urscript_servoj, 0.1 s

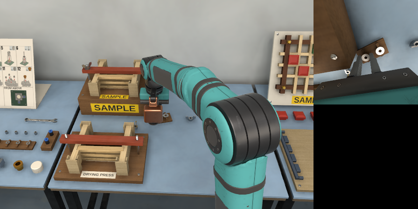R joints -15 8 104 0 68 -158, 693 167 31, 0 0 -100, -12 -99 0, 23. Camera -200 213 802, 78 -5 -63, -8 -100 -2
servoj([-0.2592, 0.1360, 1.8211, -0.0010, 1.1782, -2.7650])
rq_move(202)

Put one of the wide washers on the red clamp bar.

servoj([-0.3050, 0.1106, 1.7758, -0.0016, 1.2500, -2.7192])
rq_move(225)
